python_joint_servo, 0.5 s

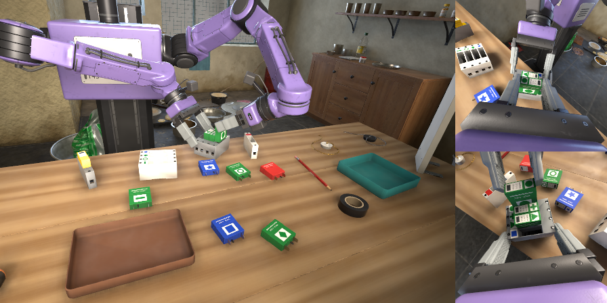R joints 100 -12 77 95 39 64 56, 382 268 40, 43 52 -74, 77 -64 0, 89. L joints 134 38 5 79 47 -127 82, 429 325 100, -56 -64 -53, -76 65 0, 44. Torso joints 624. Camera 1096 146 382, -85 25 -47, 24 97 7
right.servo_j([1.742, -0.201, 1.342, 1.662, 0.680, 1.117, 0.984])
right.gripper.move(0.089)
left.servo_j([2.341, 0.660, 0.084, 1.376, 0.821, -2.209, 1.434])
left.gripper.move(0.044)
torso.move(0.624)

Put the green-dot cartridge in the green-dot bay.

right.servo_j([1.742, -0.202, 1.342, 1.661, 0.683, 1.117, 0.981])
right.gripper.move(0.078)
left.servo_j([2.306, 0.658, 0.087, 1.369, 0.800, -2.175, 1.395])
left.gripper.move(0.030)
